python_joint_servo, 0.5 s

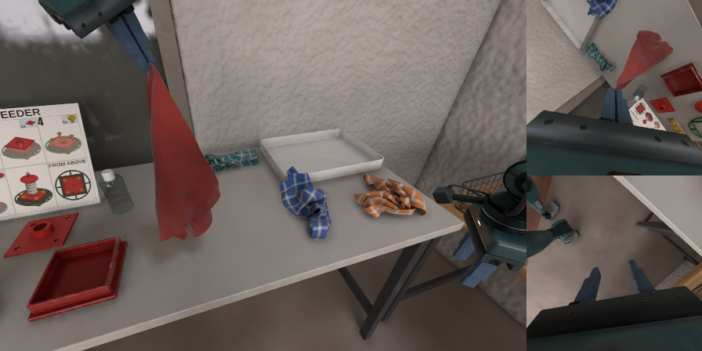R joints 64 80 -62 115 -94 93 -32, 380 -380 926, 0 -1 -100, 91 -41 1, 51. L joints 124 39 -76 97 -88 103 -68, 477 171 1266, 55 -1 -83, -67 59 -45, 2. Torso joints 367. Base. Head 0 34. Camera 118 1 1313, 82 0 -57, 0 -100 0
right.servo_j([1.111, 1.392, -1.089, 2.007, -1.638, 1.629, -0.550])
right.gripper.move(0.051)
left.servo_j([2.157, 0.680, -1.332, 1.691, -1.539, 1.799, -1.182])
left.gripper.move(0.002)
torso.move(0.367)
base.move(0.000, 0.000, 0.000)
head.move(0.002, 0.600)

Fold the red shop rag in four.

right.servo_j([1.110, 1.395, -1.088, 2.010, -1.638, 1.627, -0.550])
left.servo_j([2.159, 0.680, -1.331, 1.694, -1.538, 1.800, -1.180])
base.move(-0.032, -0.040, -0.099)
